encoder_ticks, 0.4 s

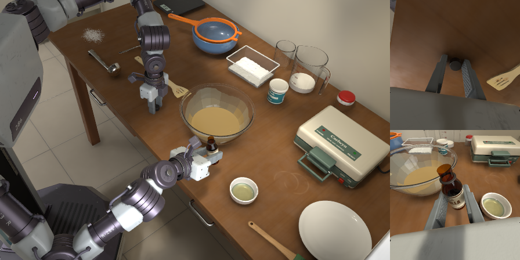R joints 39 23 -41 100 -36 -28 -141, 630 37 101, 62 70 -36, 78 -58 24, 33. L joints 101 51 -122 122 -66 -6 133, 407 282 0, 0 0 -100, 41 91 0, 33. Torso joints 623. Camera 590 -590 912, -3 66 -76, 99 9 5
2491,2310,1587,3187,1639,1727,443,33,3199,2623,660,3431,1296,1982,3564,33,623

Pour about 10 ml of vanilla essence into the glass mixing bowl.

2622,2274,1531,3228,1532,1551,475,0,3289,2639,692,3524,1225,1989,3644,42,623
